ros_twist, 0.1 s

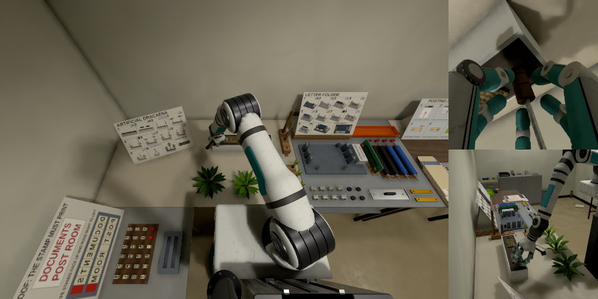R 705 229 121, 48 0 -88, 88 0 48, 42, tips 0 -29 146, 28 -9 146, 17 23 147, -17 23 147, -27 -9 147. Base. Head 0 57. Camera 14 189 1048, 54 0 -84, 0 -100 0

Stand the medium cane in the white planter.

twist: {linear: {x: -0.072, y: -0.002, z: 0.185}, angular: {x: 0.00, y: 0.00, z: 0.00}}
gripper: {position: 0.043}
thumb: {thumb_x: 0.000, thumb_y: 0.000, thumb_z: 0.000}
index: {index_x: 0.009, index_y: -0.004, index_z: 0.001}
middle: {middle_x: 0.000, middle_y: 0.000, middle_z: 0.000}
ring: {ring_x: -0.005, ring_y: 0.011, ring_z: 0.000}
little: {little_x: -0.009, little_y: -0.004, little_z: 0.000}
cmd_vel: {linear: {x: 0.000, y: 0.000}, angular: {z: 0.00}}
head: {pan: 0.00, tilt: 0.00}
